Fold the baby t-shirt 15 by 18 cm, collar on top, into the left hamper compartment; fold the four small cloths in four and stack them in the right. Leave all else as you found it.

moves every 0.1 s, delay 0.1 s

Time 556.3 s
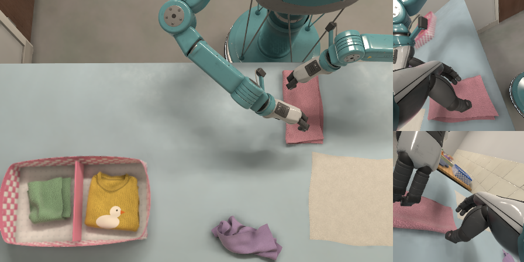C576 R568792333526597496585475454056t515511625i521582625m504583625e482746393 L582792367513598515587481546056t515489624i521417625m504417625e670753380

R499498511506516502500 L517499494500483507500
R500498511506516502500 L515499494500484506500
R499499510505516502500 L512499494500484506500
R500499510504515501500 L509500494500485505500
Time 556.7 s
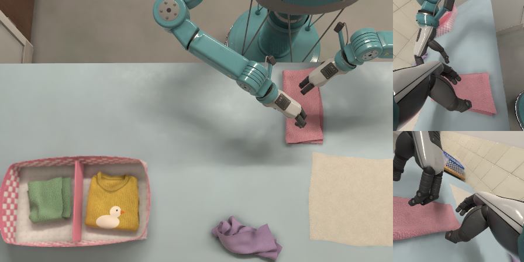C576 R568791338522597498573482434056t515511625i521582625m504583625e479744395 L589792364499599517574489566056t515489624i521417625m504417625e679756385

R500500510504514500500 L507501493500486505500
R500502510505514499500 L505502493500485505500
R501504511505516499500 L504503492499484505500
R502505512504517499500 L504504490498483505500
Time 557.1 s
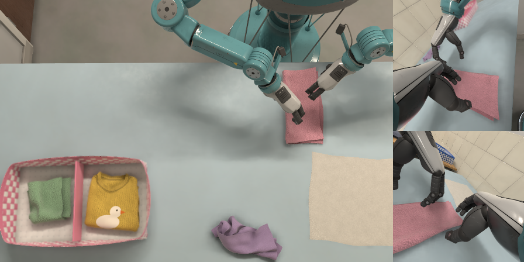C576 R567792341522597500559486421056t515511625i521582625m504583625e479746396 L591792362489598516561494579056t515489624i521417625m504417625e681758387

R502505513504517499500 L503506490498483505500
R502507513504516498500 L503508490497483504500
R503508512504516498500e504510501 L502508490497484504500e498510506
R503509511503515498500 L502508490497485504500e498509506
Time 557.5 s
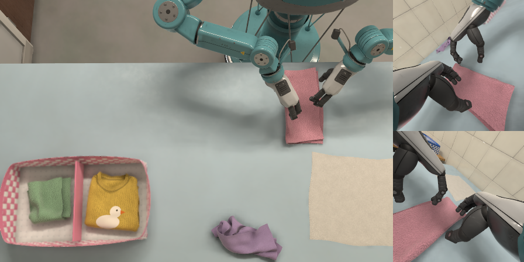C576 R568794347525597499534491407056t515511625i521582625m504583625e480752398 L592795356478597508536501593056t515489624i521418625m504417625e682764391

R503509510503513498500 L502509491498487503500
R502508508503511499500 L501510493498489502500
R503508506502508499500 L501510495498492502500
R503509504501505500500 L501509497499494501500
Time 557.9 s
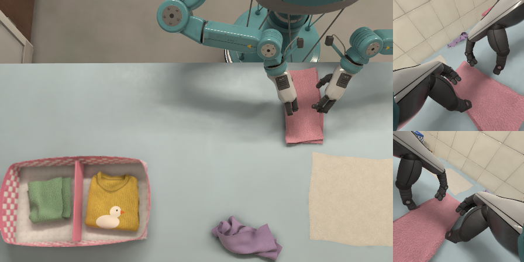C576 R570798351527596499516494402056t515511625i521582625m504583625e483757399 L592798353473596500518505598056t515489624i521418625m504417625e680768394

R502511502 L500510499
R502512501 L498511499
R503512500500500500500 L497512500
R503512500 L497512500
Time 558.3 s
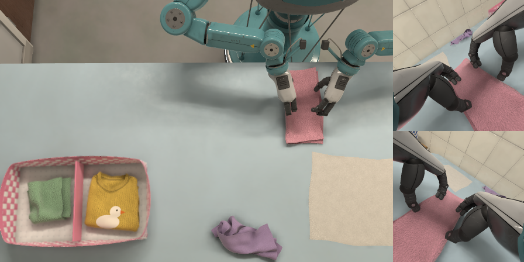C576 R571803352527596499513495401056t515511625i521582625m504583625e484760399 L592803352473596499515505599056t515489624i521418625m504417625e679770395

R502510500 L498510500
R501507500 L498507500
R501504500
hold
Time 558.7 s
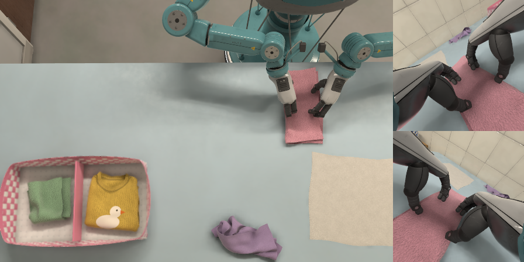C576 R571806352527596498513495401056t515511625i521582625m504583625e485761400 L591806352473596499515505599056t515489624i521418625m504417625e679772396

hold
R500500500 L500501500
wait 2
R500501500m500500501 L499501500
R500502500 L499502500
R501503500
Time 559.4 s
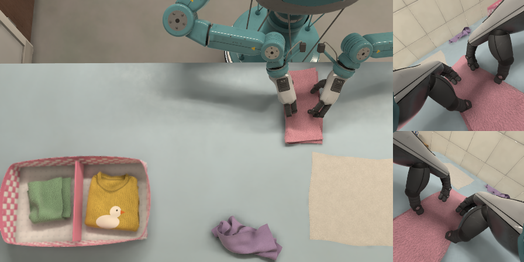C576 R572806352527596498513495401056t515511625i521582625m504582625e485761400 L591807352473596499515505599056t515489624i521418625m504417625e678772396

L500502500
hold
R500502500m500501500 L499503500
hold
R500503499 Lt501499500m500501500
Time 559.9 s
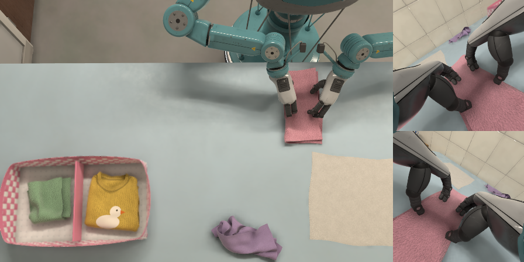C576 R572807352527596498513494401055t515511625i521582625m504582626e485762400 L591807352473596499515505599056t515489624i521418625m504417625e678772396

hold
Rt501500499
R500503500m500502500
L500503500
hold
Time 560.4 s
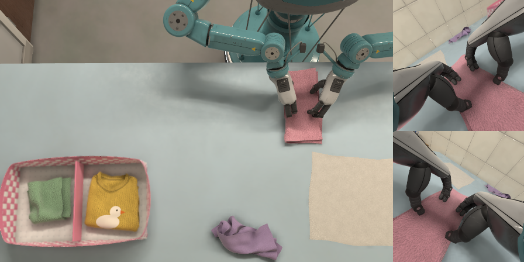C576 R572807352527596498513494401055t515511624i521582625m504581625e485762400 L591807352473596499515505599056t515489624i521418625m504418625e678772396

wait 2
R501503500t500499501
L499503500
Rm500502501
hold
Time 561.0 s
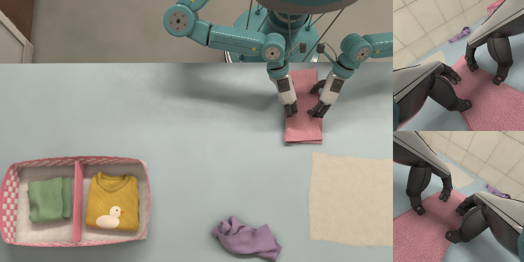C576 R572807352527596498513494401055t515511624i521582625m504582625e486762400 L591807352473596499515505599056t515489624i521418625m504418625e678772396

R500504500
Lt500500499
Rm499503500
Rm499503501 Lm500500501
Rt500502500i500497500m500499501 Lt500497500i500503500m500503500
Rt500505500i500495500m500496501 L500504500t500494501i500505500m500505500
Ri500495500m500495500 Lm500505500
Rt500505500i500495500m500495500 L500503500500500500500t499495501i500505500m500505500
Rt500504500i500495500m500495500 L500504500t499496500i500505500m500505500
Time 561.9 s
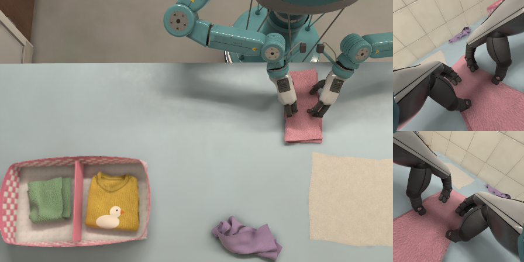C576 R572807352527596498513494401050t515514625i521578625m504580625e486762400 L591807352472596499515506599050t516486624i521422625m504421625e678772397

Rt500504500i500496500m500495500 L500504500t499496500i500505500m500505500
Rt499504500i500496500m500495500 Lt499496500i500505500m500505500
Rt499504500i500496500m500495500 Lt499495500i500505500m500505500
Rt499505500i500496500m500495500 Li500505500m500505500
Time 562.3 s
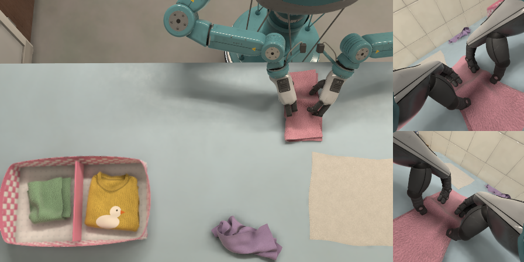C576 R572807352527596498513494401041t516518625i521572625m504575625e486762400 L591807352472596499515506599041t516483625i521428625m504427625e678772397

R500505500t499505500i500496500 Lt499495500i500505500m500505500
Rt500505499i500496500m500496500 Lt499495500i500505500m500504500
Rt500505499i500496500m500496500 Lt499494500i500505500m500504500
R500504501t499505500i500496501 Lt499494500i500505500m500504500
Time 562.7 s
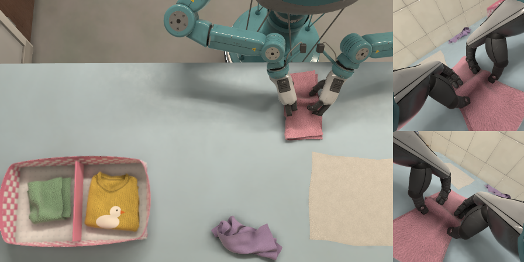C576 R572808352527596498513494401032t516522624i521567625m505571625e486762400 L591807352472596499515506599032t516480625i521435625m504431625e678772397

Ri500496500m500496500 Lt499494499i500505500m500504500
Rt499503500i500495500 Lt499493499i500505500m500504500
R500505501t499505500i500494500m499496501 Li500505500m500504501
Ri500495500 Lt499495500i500505500m500504500
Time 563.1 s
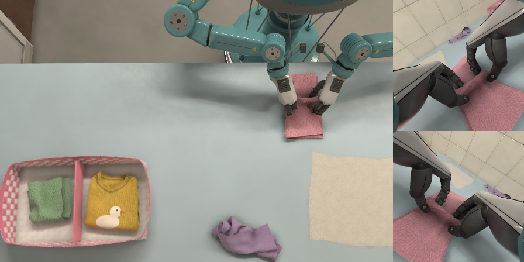C576 R572808352527596498513494401025t516525624i521563625m505568625e486762400 L590807352472596498515506599023t516475624i521440626m505435625e678772397

Rt500505500i500494500m500496501 Lt499496500i500506500m500505500
Rt500505500i500494500m500501500 Lt499495500i500506500m500505500
Rt500505500i500494500 Lt499494500i500507499m500505500
Rt500506500i500493499 Lt499496500i500508499m499500500
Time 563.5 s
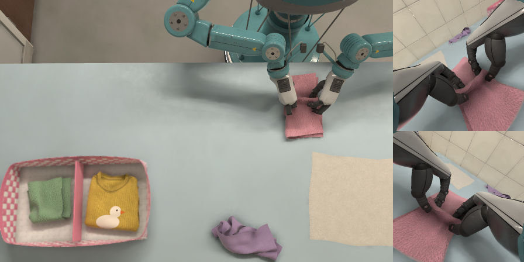C576 R573807352527596497513494401017t516530625i521556626m504567625e486762400 L590807352472596498515506599015t516472625i521445626m505439626e678772397

Rt499507499i500492498 Lt499496499i500506498m500501499
Rt499503499 Lt500484496i499511496m500506498
Rt500514496i499489496m500497500 Lt502473491i498517493m500510497
Rt502526490i498483492m500493498 Lt503465486i498520490m500512496
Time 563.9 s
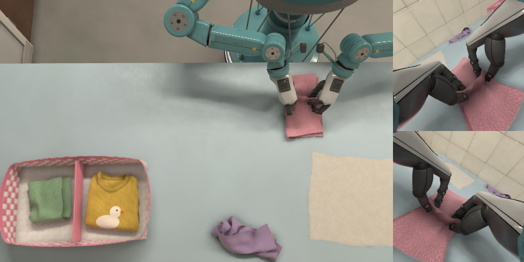C576 R573808352527596498513494401015t516531625i522553626m504568625e486762400 L590807352472596498515506599011t516472625i521451625m504440625e678772397

R499504500t503534485i497478489m500490497 Lt503465485i497520490m500510496
R499504500t503532486 Li496521489
L500504500m501508497
R499505500i499478489
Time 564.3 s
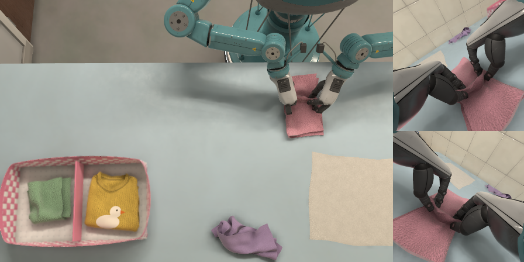C576 R573808352527596498514494401007t516534624i521551626m504562623e486762400 L590807352472596498515506599005t517468625i522450626m504445624e678772397

Rt503531486 Lt502466486
Ri498477489
Rm500495498 L500505500i497523488m500508496
Rt503532486 Lt502466485m500509496
L500504500
Rm500495499 Li497524488
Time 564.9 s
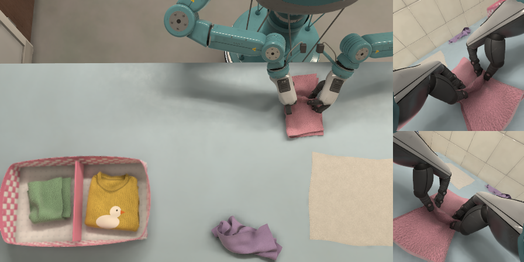C576 R573808352527596498514494401007t516534624i521551626m504561623e486762400 L590807352472596498515506599005t517467625i521449626m505446624e678772397

hold
hold
Ri497476488m500494498
hold
R499504500t503533485
hold
R499505500
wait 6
R499502501 L500502500
R499500501501500500500 L500500500
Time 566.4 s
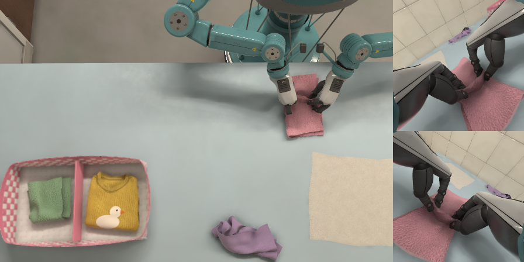C576 R573808352527596498514494401006t516534624i522551626m504561623e486762400 L590807352472596498515506599005t517468625i521450626m505446624e678772397

R499496500501500499500 L501495500501500501500
R499490500 L501491500
R499486500501501499500 L501487500500500501500
R499484500 L500484500500500501500
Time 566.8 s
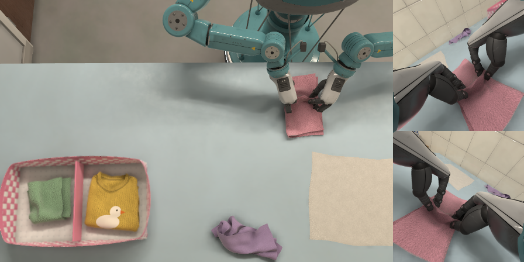C576 R572804352528596499513495401005t516535624i522551626m504558622e485761400 L591804352471596499515505599005t517468625i521449626m505446624e678772396

R499483500500500499500t503533485m500497499 L500484500
R500484500 L500484500
R501483501 L501483500
R502481501m500497499 L503481501
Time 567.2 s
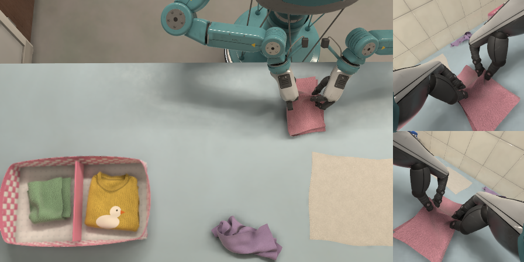C576 R572797352529596499513495401004t516535624i522551626m504558623e484758398 L591797352471596499515505599004t517468625i521449626m505447624e678769394

R504479502 L505479502
R506477503e503489489 L506477503e505489493
R508475503500499500500 L507476504501499500500e506487492
R508475503 L508475504
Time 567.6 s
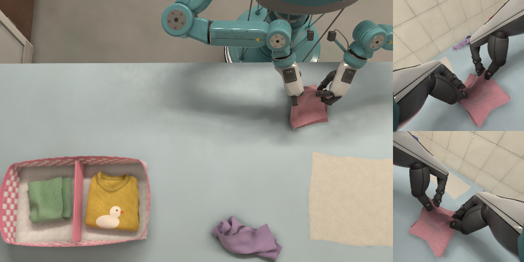C576 R575787353529596499513495401004t516535625i522551626m504558623e486754394 L593787353471596499514505599004t517468625i521449626m505447624e680765391

R508475504 L508475504
R509477504 L508476504500500500500
R508480503 L508479503
R507483503 L507483503
